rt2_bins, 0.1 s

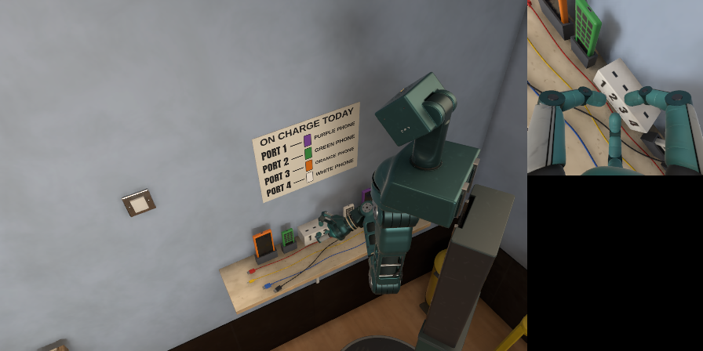R 406 -166 92, 75 -6 -66, -6 -100 2, 30, tips 0 -23 136, 20 12 137, -20 12 137. Base. Camera -116 713 1285, 51 -57 -65, -81 -58 -12

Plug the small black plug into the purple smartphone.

0 132 146 127 141 141 131 202 128 128 128 128 128 128 128 128 128 128 128 128
